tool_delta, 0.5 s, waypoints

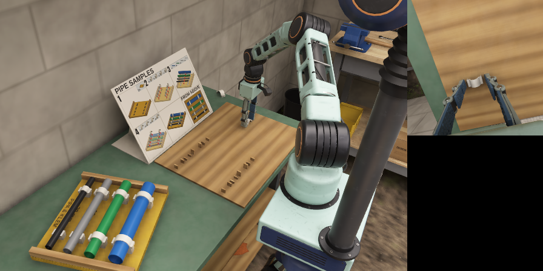R 205 910 1300, 0 100 0, -55 0 -83, 53. Base. Camera 943, 1 61 79, 100 -2 0

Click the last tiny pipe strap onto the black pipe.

R500500500500500500476
